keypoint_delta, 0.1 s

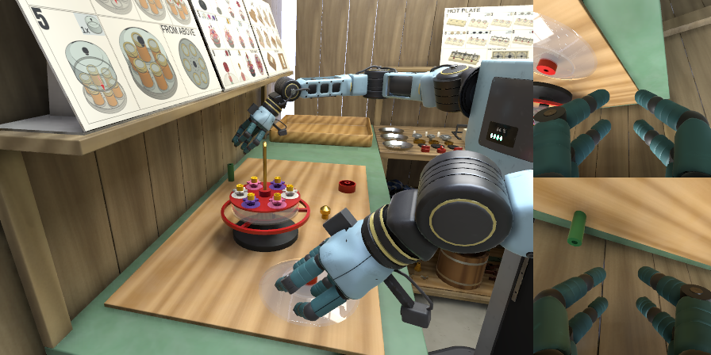R -82 270 987, -65 74 -15, 22 0 -98, 31, tips 18 -24 131, 19 24 131, -19 23 131, -19 -24 131. L 43 281 339, -54 74 40, -60 0 -80, 24, tips 18 20 131, 19 -20 131, -19 -20 131, -19 21 131. Base. Camera 427, 0 36 93, 100 1 0

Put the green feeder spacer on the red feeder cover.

R485534537506500531487500529i500500500m500500500r500500500 L500500500502500504497500497t500500500i500500500m500500500r500500500 B500500500
